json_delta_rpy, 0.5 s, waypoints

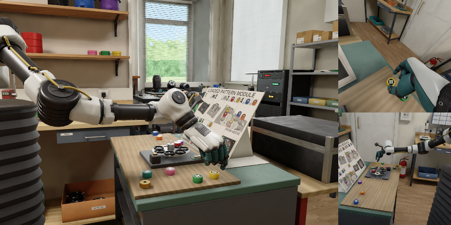R 411 -718 58, 31 0 -95, -1 -100 0, 22, tips 14 21 124, 15 73 126, 6 43 74, -10 40 66, -22 40 59. Base. Camera -216 -1092 317, 74 66 -14, 67 -74 1

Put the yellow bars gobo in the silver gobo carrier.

{"arm": {"position": {"x": -0.4, "y": 1.1, "z": -24.8}, "rotation": {"roll": 0.0, "pitch": 0.0, "yaw": 1.0}, "grip": 0.13, "thumb": {"thumb_x": 0.0, "thumb_y": 7.0, "thumb_z": 0.5}, "index": {"index_x": 0.1, "index_y": -8.6, "index_z": 0.1}, "middle": {"middle_x": -0.3, "middle_y": 0.4, "middle_z": 0.1}, "ring": {"ring_x": -0.1, "ring_y": 0.4, "ring_z": -1.0}, "little": {"little_x": 0.1, "little_y": 0.1, "little_z": -0.1}}, "base": {"forward": 0.0, "left": 0.1, "turn_left": 0.0}}
